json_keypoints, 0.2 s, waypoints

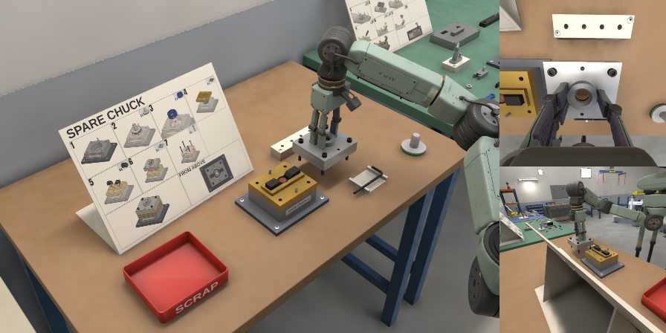R 770 -119 112, 0 0 -100, 1 -100 0, 48. Base. Camera 81 730 880, 59 -51 -63, -66 -75 -1
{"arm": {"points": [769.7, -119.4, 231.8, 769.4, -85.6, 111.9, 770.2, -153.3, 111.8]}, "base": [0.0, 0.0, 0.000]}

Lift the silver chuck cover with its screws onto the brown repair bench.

{"arm": {"points": [769.2, -119.1, 204.8, 768.7, -89.6, 84.9, 769.3, -147.9, 84.8]}, "base": [0.1, -0.1, 0.000]}
